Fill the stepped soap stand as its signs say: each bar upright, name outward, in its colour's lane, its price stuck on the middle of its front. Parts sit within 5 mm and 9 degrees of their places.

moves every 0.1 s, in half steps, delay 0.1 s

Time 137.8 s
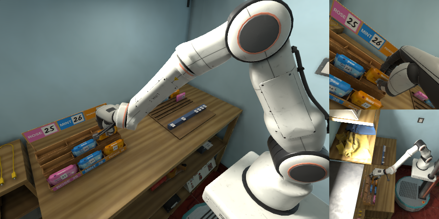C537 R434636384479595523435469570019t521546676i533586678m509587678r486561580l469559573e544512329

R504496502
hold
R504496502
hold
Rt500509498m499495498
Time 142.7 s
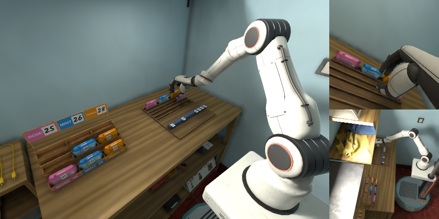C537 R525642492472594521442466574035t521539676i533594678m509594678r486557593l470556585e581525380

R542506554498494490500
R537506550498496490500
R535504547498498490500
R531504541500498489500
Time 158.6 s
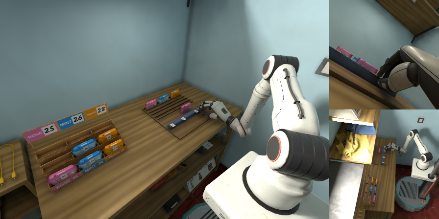C537 R570659465442550565466413537001t521553677i534575678m509576679r486557594l470555585e617554395

Rt501512497i499497498m499495498r500500496l501501496
Rt501509497i499495498m499494497r500500496
Rr500500496l501501496
Rr500500496
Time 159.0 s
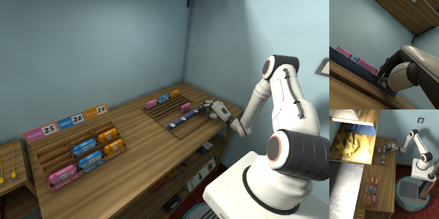C537 R570659465442550565466413537000t522557676i533576677m509576678r486557589l470557580e617554395

Rr500501496l500501497
Rt500508498r500501496l500501497
hold
R501494498r499501496l500501497
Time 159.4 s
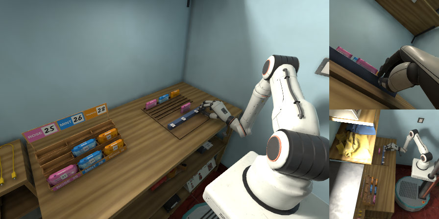C537 R570659465442550565467413537000t521557676i533576677m509576678r486558584l470558576e617554395

R499486497499500497500
R498476499497500497500r499501497l500501497
R496468500
R481460505496500498500t500504499i500498499m500498499l500500499
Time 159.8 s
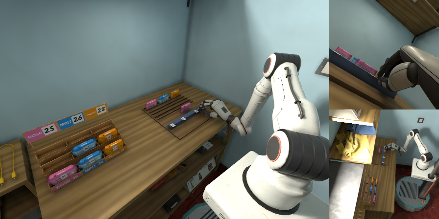C537 R570655466443551564465414538000t521558676i533576677m509575677r486559581l469559573e616549393

R455452509495500496500t500499500i500501500m500501500r500500501l500500501
R438452513496500494500
R439460511497500497500t500498500i500502500m500502500
R443468513497500497500t500497500i500502500m500502500
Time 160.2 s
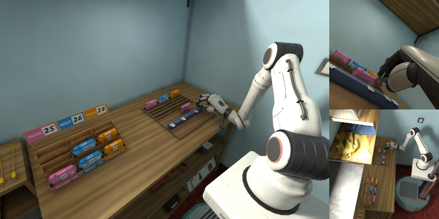C537 R560646468444555562463416541000t521556676i534577677m509576678r486559581l469559574e606538390

R443474513497500497500t500497500i500503500m500503500
R445480512497500497500t500490500i500509500m500509500r500499503l500499502
R450486510497500497500t500483500i500514500m500514500l502496505
R467490506t500479500i500514501m500514501r500499508l501498504
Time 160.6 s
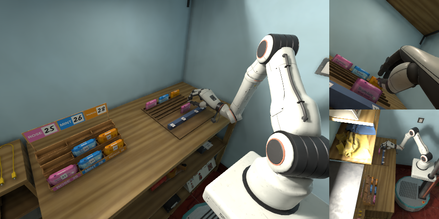C537 R548642471446558561461419543013t521549676i534583677m509583677r486558583l468558575e597533387

R487494501t500483500
Rt500490499m500504500r500498505l500500502
Rr500500503l500500502
Rt501500500r500500503l500500502
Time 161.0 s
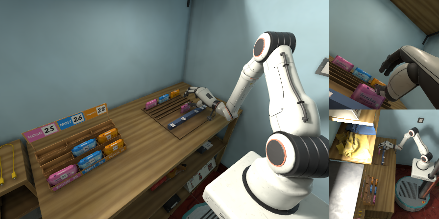C537 R545641472446559560460419543045t521529676i534595678m509595678r486556591l469556580e596533387

Rt501503500l501500502
Rt500504501r500500502l501500502
R501508498497498497500t500505501l501500502
R499520497492498492500t500505501l500500502
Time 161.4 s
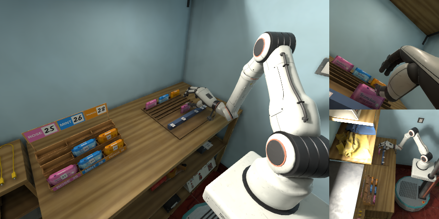C537 R545642472446559560460419543042t522532676i534595678m509595678r486557593l470556582e596533387

R499524497488500488500t500505500l500500502
R499520497485500485500l500499502
R498518499479500483500t499503500
R497516501476500479500
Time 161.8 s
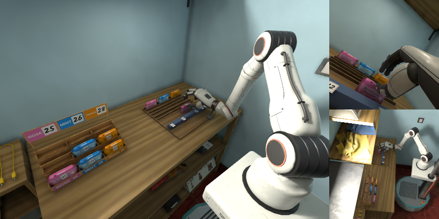C537 R545648472453571551452430553036t522538677i534595678m509595678r486557594l469555585e595530385

R497514503475500477500
R494514504472500473500
R491514507470498468500
R487514510465498464500t500499500
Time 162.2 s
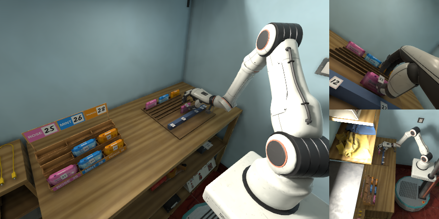C537 R544654472468588534439453564035t521539677i534595678m509595678r486557594l469555585e591523379

R489512511466502466500
R492510510472502473500
R492510508477502477500t500501500i500496500m500496500
R492512508481500479500t500501500i500495500m500495500
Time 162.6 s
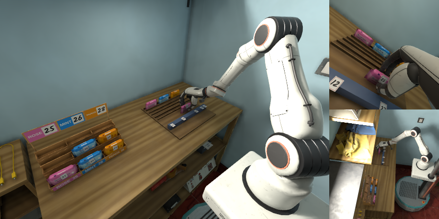C537 R543658473487598512433482572035t521538677i534594678m509594678r486557594l469555585e586522378

R492512508484500482500i500494500m500495500
R496510505488500486500i500494500m500495500
R497512503491500490500i500494500m500495500
R497512501494500493500i500494500m500495500
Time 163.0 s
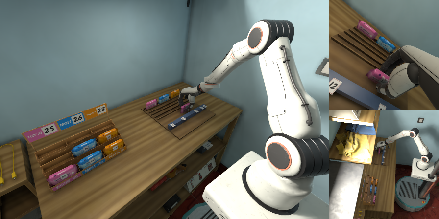C537 R542661474498600502432497573026t521539677i534586678m509587678r486557594l469555585e583525380

R499510502496500494500i500494500m500495500
R501506498i500494500m500495500
Ri500494500m500495500
R501498498i500499500m500495500
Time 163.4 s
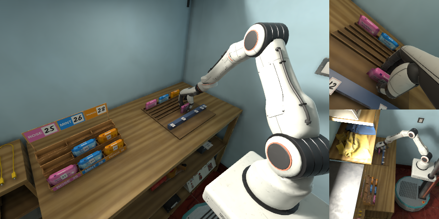C537 R542663475500600500432500573021t521538677i534579679m509581678r486557594l469555585e582526381

Ri500500499m500495500
Rt501505499i500497499m500500499
Rt501509499i499495499m500499499r500501499l501500499
Rt501513498i499493499m500497498r500500496l501501496
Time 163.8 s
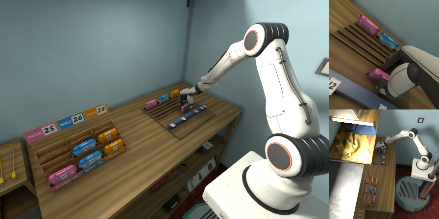C537 R542662475500600500432500573019t521539677i534578678m509580678r486557594l470555584e582526381

Rt501513497i498493498m500495498r500500496
Rr500500496l501501496
Rr500500496l501501496
Rr500500496
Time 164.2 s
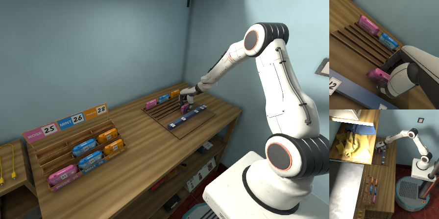C537 R542662475500600500432500573018t521540677i534578679m509580678r486557589l470556580e582526381

R501500498r500501496l500501497
R501502498r500501496l500501497
hold
R501504498t501508499i499496499m500497499
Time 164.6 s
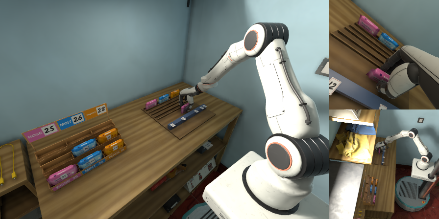C537 R542663475500600500432500573018t521540677i534578679m509579678r486558584l470558576e582526381

R501506498t500502500i500499500m500499500r500500501l500500501
Rt500499500i500501500m500501500r500500502
Rt500499500i500502500m500502500
R502498496t500498500i500503500m500503500
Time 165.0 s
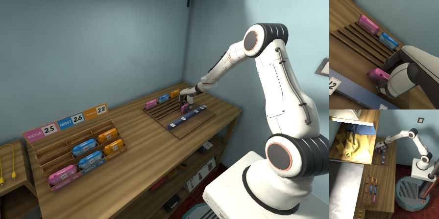C537 R542663475500600500432500573020t521538677i534578679m509580678r486557585l469558576e582526381

R504488495501500503500t500498500i500503500m500503500
R505478493503500503500t500495500i500511501m500509500r500500502l500499502
R507474494505500504500t501498500i500512500m500509500r500500503l501497504
R506480492506500507500t501502500i500509499r500498504l501498504
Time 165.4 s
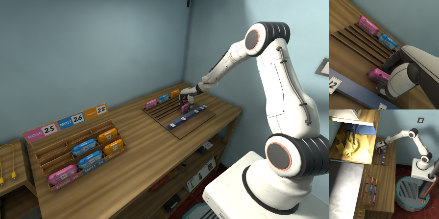C537 R543660474499600502432498573031t520535677i534586679m509587678r486557586l469557577e583524379

R506484492511500511500t501505500i500503499r500498504l501498504
R506488492514500512500t500505500r499500503l500500503
R505492493514500512500t500504500r499500502l500500503
R504496495512500514500r500501502
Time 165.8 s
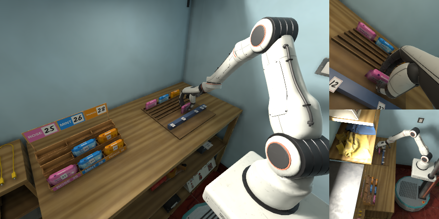C537 R543657474491599510432486572031t521539677i534592678m509591678r486556591l470555582e586521377

R504498495509500510500r500501502l500500502
R504500495506500507500r500501502
hold
R501500498502500501500
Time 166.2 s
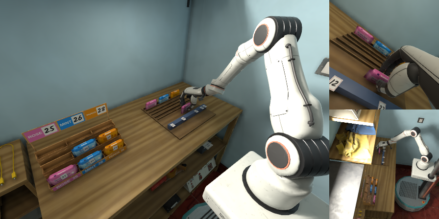C537 R544657473485597516434478571030t522541677i534592678m509591678r486557593l469555585e587522377

hold
hold
Rt500506500i500495500m500495500
Ri500494500
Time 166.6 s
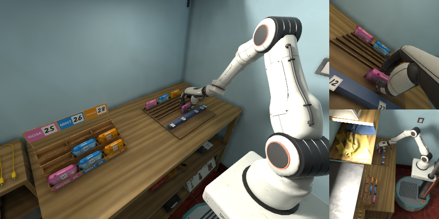C537 R544657474485597517434477571027t522542677i534591678m509590678r486557594l469555585e587522377

Rt500506500i500494500m500494500
Rt500501500i500494500m499499500
Rt500504498i500498499m499498499
Rt500509497i499498498m500497498r500500498l501501498
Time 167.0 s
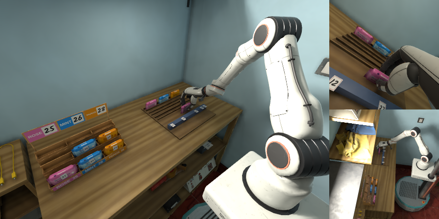C537 R544657474485597517434477571021t522544678i534585679m509587679r486557594l469555585e587522377

Rt501513496i499497498m500495498r500500496l501501496
Ri499495499r500500496
R501492498500498500500r500500496l501501496
R504476495503492503500r500500496l501501496
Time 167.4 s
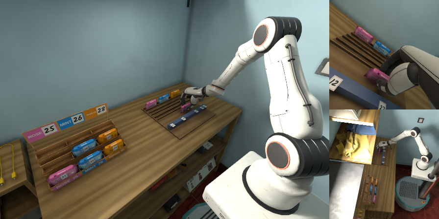C537 R544657473485597517433477571019t522546676i534586678m509587678r486557590l470556581e587521377

R503462488506488507500r500501496
R489462469r500501496l500501497
R465468449r500501496l500501497
R437478424500500500500
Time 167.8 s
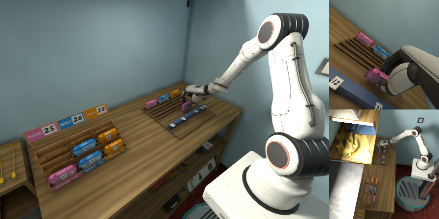C537 R542650469481596518430473567019t522546676i534586678m509587678r486558584l470558577e587516372

R417484409r499501497l500501497
R411486402500500500500
R410484399t500511497r499502498l500501498
R412484398
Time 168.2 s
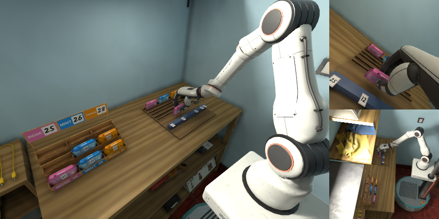C537 R524647450481596519431473567019t522546676i534586678m509587678r486558581l469559573e579509359

R414484399501500503500
R413484397501502503500r500502499
R413484397
R414484399
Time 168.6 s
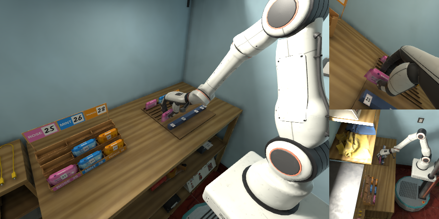C537 R505643428481596521432472567019t521546676i533586678m509587678r486561580l469560573e573504346

R412486400499500502500
R410486399
R411486402
R413488403
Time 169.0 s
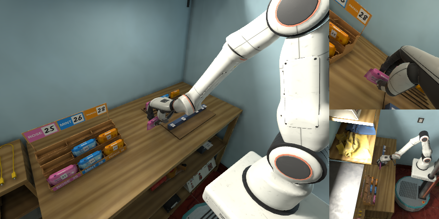C537 R485641407481596521432472568019t521546676i533586678m509587678r486561580l469560572e567502336

R413488403498498504500
R411488402
R411488402
R408488403499500502500
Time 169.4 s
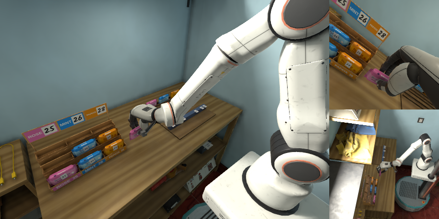C537 R466639385480596521432471567019t521546676i533586678m509587678r486561580l469560572e560503328

R409488408499502502500
R404490408499502502500
R400490413499502502500
R397490420
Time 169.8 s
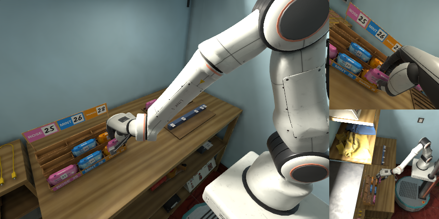C537 R445637365481596522433471568019t521546676i533586678m509587678r486561580l469560572e549508320

R392490427499502502500
R390490430501502503500
R390492432
R395492439500500504500
